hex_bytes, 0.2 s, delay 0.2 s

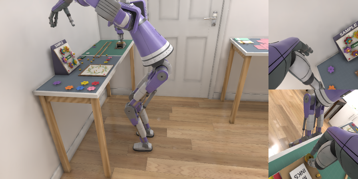R -152 468 1908, 0 100 1, 36 1 -93, 3, tips 14 34 124, 16 60 125, 6 44 74, -10 40 66. L -419 167 1132, 0 100 0, 98 0 -17, 96, tips 15 12 123, 21 -106 124, 4 -106 125, -13 -107 122. Base. Camera 1346, -2 48 88, 100 5 0

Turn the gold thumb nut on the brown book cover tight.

8037F87F9819809CE9F55800800800800800800800800800800800800800800800800800800000800800800800800800800800800800800800800800800
